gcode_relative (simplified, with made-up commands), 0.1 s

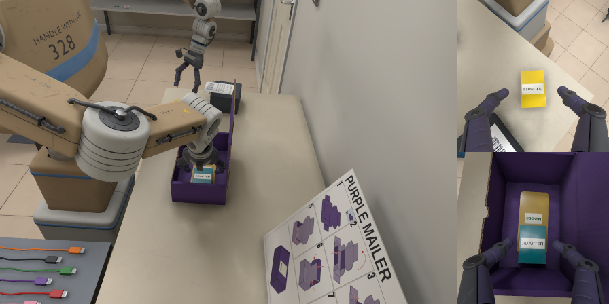R 399 -54 67, 0 42 -91, 100 1 0, 66, tips 0 -42 146, 0 41 146. L 283 383 75, -30 -30 -91, -71 71 0, 83, tips 0 50 146, 0 -49 147. Base. Camera 460 -692 702, 1 75 -66, 100 4 6

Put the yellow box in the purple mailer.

T1 G91 G1 X-0.8 Y-2.6 Z19.0 A0.0 B0.0 C0.0 S66.9
T2 G91 G1 X0.0 Y0.0 Z0.0 A0.0 B0.0 C0.0 S83.5
